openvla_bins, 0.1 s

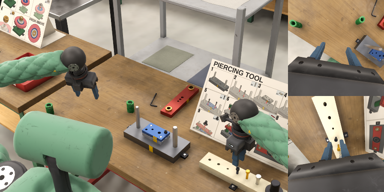R 325 219 1465, 4 80 59, 69 -45 56, 25. L -222 -7 1665, 12 60 79, 96 14 -25, 68. Camera 1149, -4 -81 -59

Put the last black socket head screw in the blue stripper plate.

128 130 129 128 128 128 58 128 128 128 128 128 128 157
